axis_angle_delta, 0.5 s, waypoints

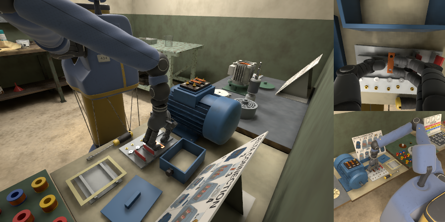R 705 -66 22, 0 -1 -100, 14 -99 1, 17, tips 0 -20 159, 15 19 160, -15 19 160. Camera 1154 -418 534, -65 57 -51, 65 76 2

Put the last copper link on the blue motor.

position: 0.0 0.0 -0.1; rotation: 0.25 0.93 0.28 0.1; gripper: 0.8; thumb: 0.0 0.5 0.0; index: 0.0 -0.5 0.0; middle: 0.0 -0.5 0.0
